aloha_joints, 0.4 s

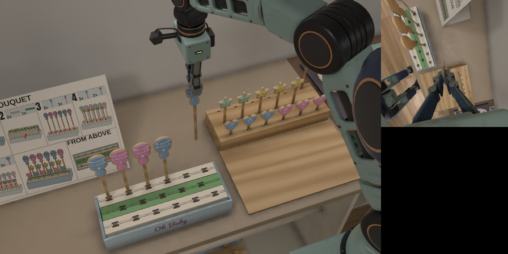R joints -24 32 -3 76 1 72 -68, 552 216 321, 1 -1 -100, 100 1 1, 8. Torso joints 434. Base. Camera -210 452 1095, 62 -18 -76, -32 -95 -3
[-0.427, 0.561, -0.044, 1.323, 0.010, 1.253, -1.190, 0.06, 0.434, 0.000, 0.000, 0.000]

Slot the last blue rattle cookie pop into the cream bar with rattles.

[-0.552, 0.435, -0.008, 1.528, -0.002, 1.177, -1.031, 0.05, 0.434, 0.000, 0.000, 0.000]
